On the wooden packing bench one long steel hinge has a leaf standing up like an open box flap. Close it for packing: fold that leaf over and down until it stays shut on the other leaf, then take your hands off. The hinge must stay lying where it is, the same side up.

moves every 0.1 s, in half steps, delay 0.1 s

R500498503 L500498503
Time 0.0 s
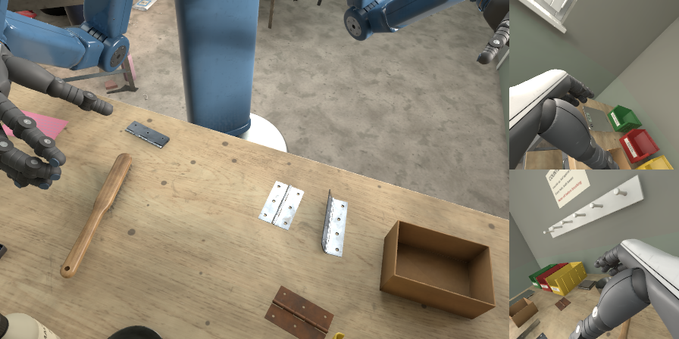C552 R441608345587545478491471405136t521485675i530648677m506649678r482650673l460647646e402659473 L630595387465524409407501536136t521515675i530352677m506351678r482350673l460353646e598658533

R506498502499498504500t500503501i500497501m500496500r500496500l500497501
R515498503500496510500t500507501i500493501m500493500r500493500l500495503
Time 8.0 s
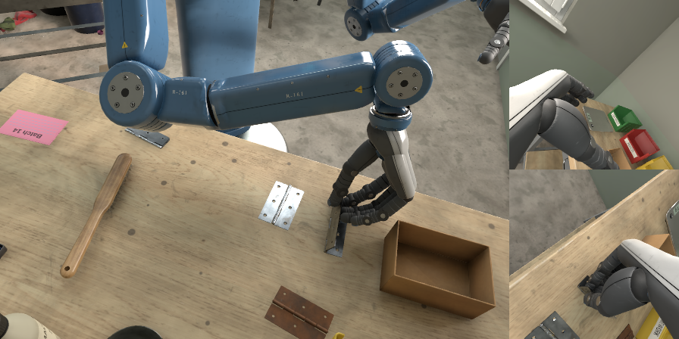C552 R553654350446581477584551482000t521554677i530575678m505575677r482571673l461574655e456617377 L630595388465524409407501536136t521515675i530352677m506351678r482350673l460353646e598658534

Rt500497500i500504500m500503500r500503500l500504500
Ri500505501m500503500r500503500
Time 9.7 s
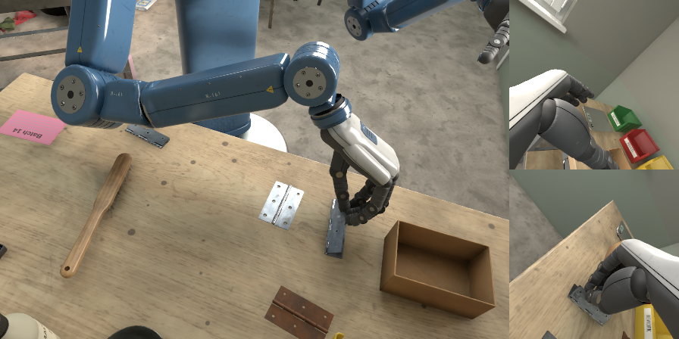C552 R556652347497596471598497479000t521561675i530575678m505574678r482571673l461573655e426630388 L630595388465524409407501537136t521515675i530352677m506351678r482350673l460353646e598658534

R501514498497500473500m500502501r500503500l500504500
R503514500497500481500t500497500i500502500r500503500l500503500
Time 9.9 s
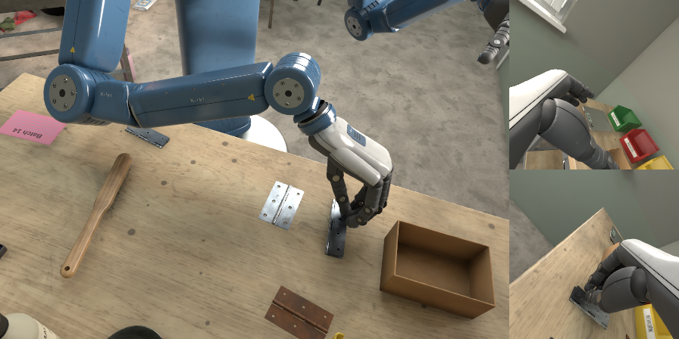C552 R556653347510594469596483479000t521559676i530576678m505575678r482573673l461577655e418634395 L630595388465524409407501537136t521515675i530352677m506351678r482350673l460353646e598658534

R503514500498500489500t501498500m500502500l500502500
R504512501t501495501i500503500m500504500r500504500l500504500
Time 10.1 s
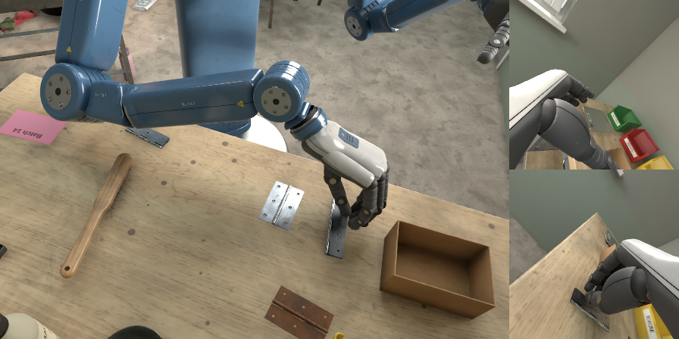C552 R557654347515594468595478479000t520559676i530577678m505576678r482574673l461578655e417635396 L630595388465524409407501537136t521515675i530352677m506351678r482350673l460353646e598658534

R503512500t502493501i500504500m500504500r500504500l500504500
Rt503491501
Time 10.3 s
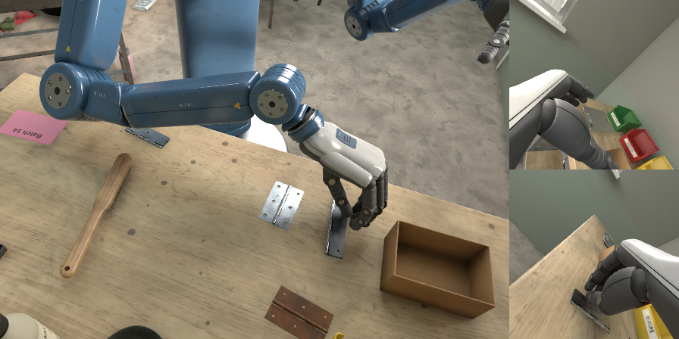C552 R557654347517593468595476480000t520559675i530578678m505578678r482576673l461580655e417636397 L630595388465524409407501537136t521515675i530352677m506351678r482350673l460353646e598658533

Rt503491502
Rt504490502
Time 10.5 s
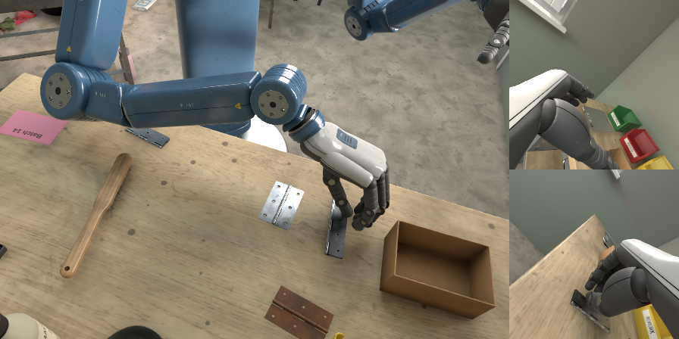C552 R558655347517593467595476480001t519558675i530581678m505580678r482579673l461582655e417636397 L630595388465524409407501536136t521515675i530352677m506351678r482350673l460353646e598658533

R499508502t504490503
R498492503t504490503
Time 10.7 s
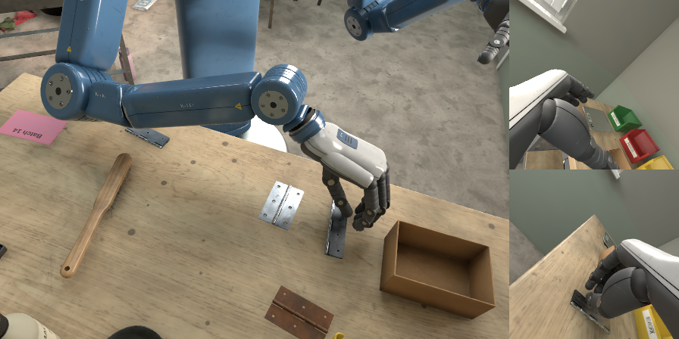C552 R558655346517593467595476480003t520557674i530581678m505580678r482579673l461582655e417636397 L630595388465524409407501536136t521515675i530352677m506351678r482350673l460353646e598658533

R497470505t504489504
R493444520494500501500t503492503
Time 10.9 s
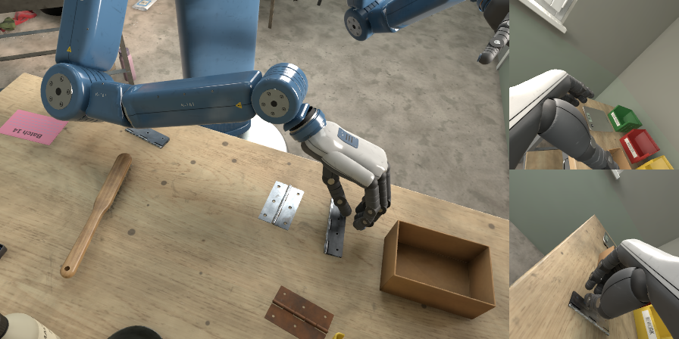C552 R558653347516593468595476480009t522551677i530581678m505580678r482579673l461582655e417636397 L630595387465524409407501536136t521515675i530352677m506351678r482350673l460353646e598658533

R489424536488502504500t500499500i500502500m500502500r500504500l500504500
R488418548485504504500t498500499i500505500m500506500r500508500l500507500
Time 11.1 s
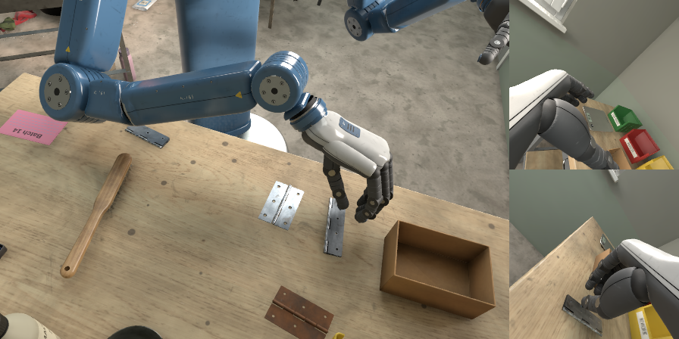C552 R557647349516592465595476480014t523546678i530581678m505580678r482579673l461583655e417635396 L630595387465524409407501536136t521515675i530352677m506351678r482350673l460353646e598658533

R490420546485504504500t498497499i500508500m500509500r500510500l500509500
R493434539488504504500t498497499i500506500
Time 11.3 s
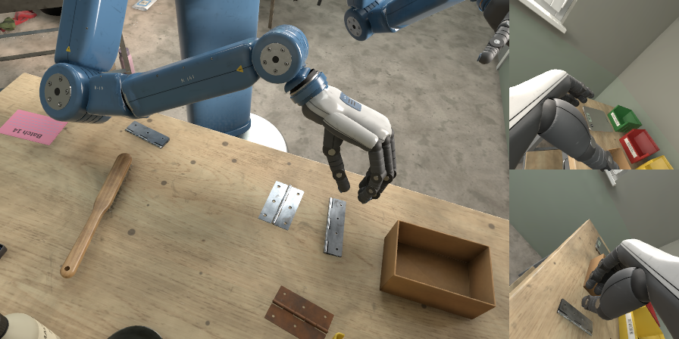C552 R556638353515590460595476480017t522547678i530585678m505585678r482585673l461588655e418634395 L630595388465524409407501536136t521515675i530352677m506351678r482350673l460353646e598658533

R493454527492502504500
R495476514
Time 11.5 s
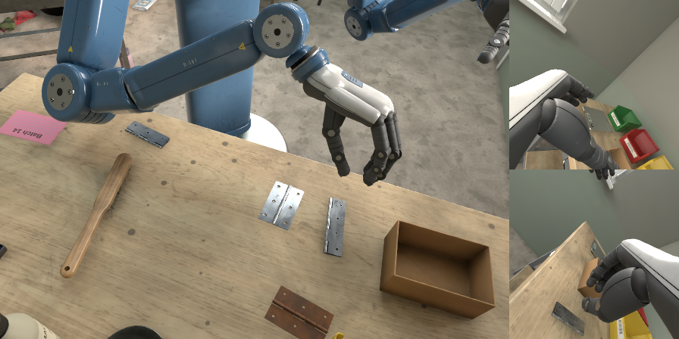C552 R555632356513589456595476480024t521544677i530589678m505589678r482589673l461592655e419634394 L630595388465524409407501536136t521515675i530352677m506351678r482350673l460353646e598658534

R497490505499500502500
hold
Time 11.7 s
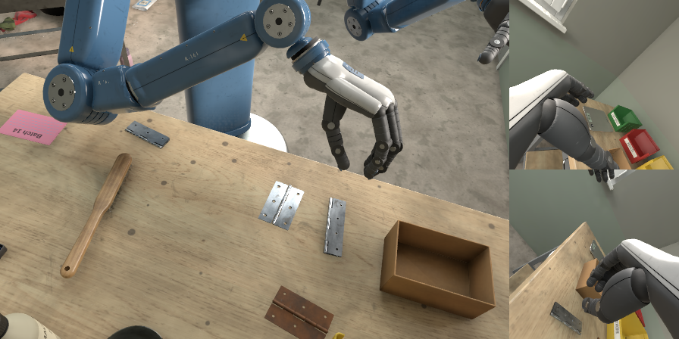C552 R555630357512588455595476480024t521544677i530589678m505590678r482590673l461592655e421633393 L630595388465524409407501536136t521515675i530352677m506351678r482350673l460353646e598658533

R499498502
hold
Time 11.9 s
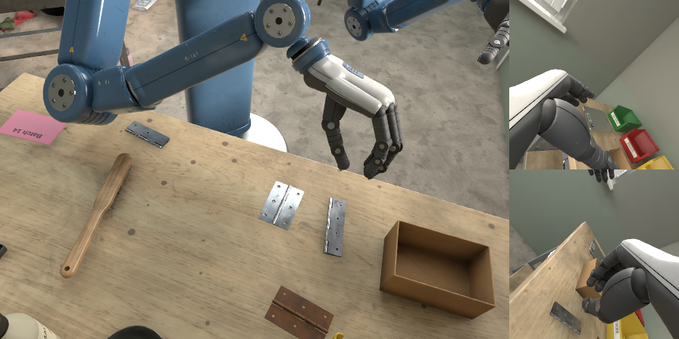C552 R555630357512588455595476480024t521544677i530589678m505590678r482590673l461592655e421633393 L630595387465524409407501536136t521515675i530352677m506351678r482350673l460353646e598658533

hold
hold
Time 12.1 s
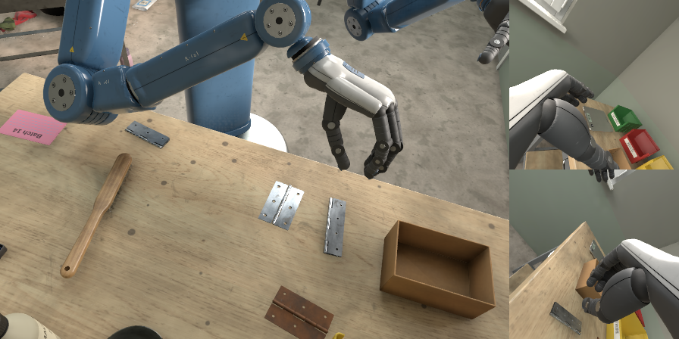C552 R555630357512588455595476480024t521544677i530589678m505590678r482590673l461592655e421633393 L630595388465524409407501536136t521515675i530352677m506351678r482350673l460353646e598658533

hold
hold
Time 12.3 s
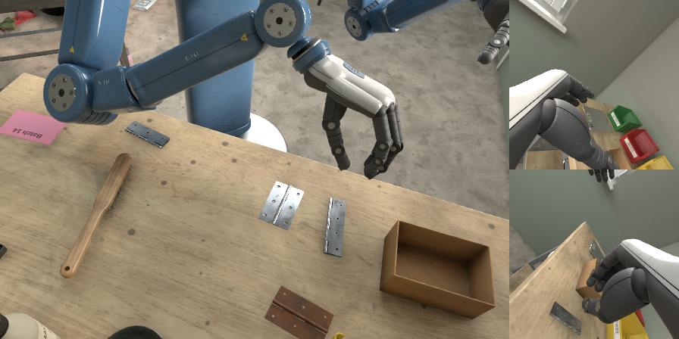C552 R555630357512588455595476480024t521544677i530589678m505590678r482590673l461592655e421633393 L630595388465524409407501536136t521515675i530352677m506351678r482350673l460353646e598658533

R499498502
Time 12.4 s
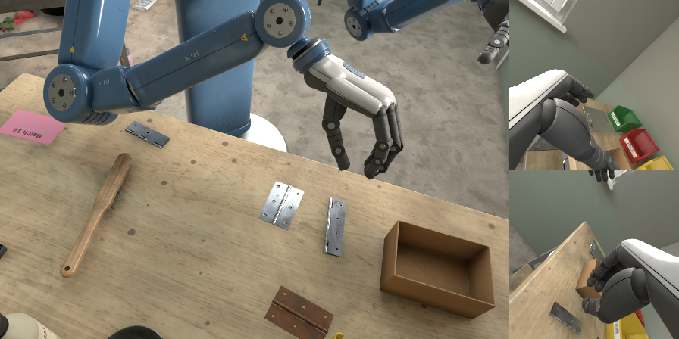C552 R555630357512588455595476480024t521544677i530589678m505590678r482590673l461592655e421633393 L630595388465524409407501536136t521515675i530352677m506351678r482350673l460353646e598658533

done
